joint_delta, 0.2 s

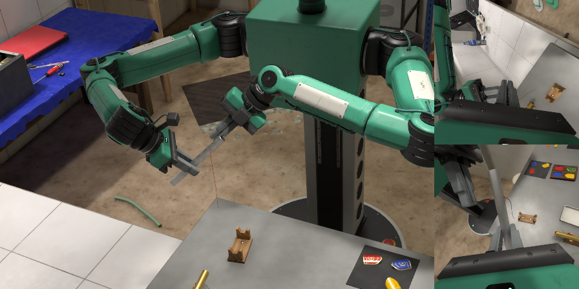R joints 88 40 -78 89 -52 91 -69, 564 -123 227, -40 52 -76, 83 55 -7, 17. L joints 93 25 -80 125 -116 61 -57, 473 -101 265, 38 -66 -65, -9 67 -73, 2. Torso joints 565. Camera 1620 599 1210, -69 -42 -59, -45 89 -11

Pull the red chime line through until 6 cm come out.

R500500500500500500500483 L499488499512486511523503
